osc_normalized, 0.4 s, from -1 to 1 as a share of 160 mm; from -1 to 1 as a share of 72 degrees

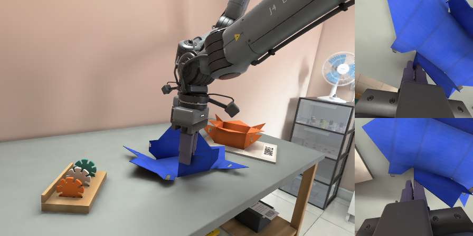R 191 -47 61, 0 0 -100, 25 97 0, 7. L 145 124 61, 0 0 -100, -25 -97 0, 7. Base. Camera 69 624 270, 21 -95 -23, -97 -24 11

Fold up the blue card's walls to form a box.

[-0.080, -0.019, 0.002, -0.003, -0.005, -0.548, 0.70, 0.076, 0.017, 0.000, -0.004, 0.002, -0.546, 0.70, 0.000, 0.000, 0.000]
